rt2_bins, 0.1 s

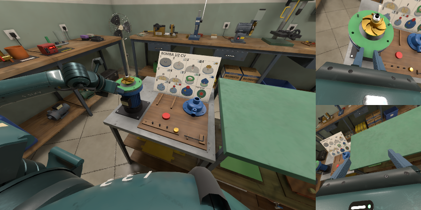R 214 -502 483, 86 4 -50, -4 -99 -14, 110. L 447 363 196, 70 -1 -71, -1 -100 0, 27. Base. Head 20 42. Camera 107 29 496, 69 26 -68, 35 -94 0

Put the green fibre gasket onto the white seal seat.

0 128 128 128 128 128 128 0 128 128 126 128 128 128 253 128 128 128 128 128
